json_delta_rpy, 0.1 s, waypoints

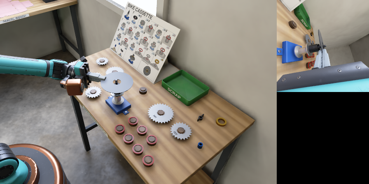R 555 -216 144, 43 -90 0, 0 0 100, 1. Base. Camera 97 -847 789, 54 49 -69, 68 -73 0

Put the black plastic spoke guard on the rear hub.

{"arm": {"position": {"x": -0.6, "y": 0.4, "z": -9.4}, "rotation": {"roll": -0.3, "pitch": -0.3, "yaw": -0.5}, "grip": 0.00}, "base": {"forward": -1.0, "left": -0.1, "turn_left": 0.0}}
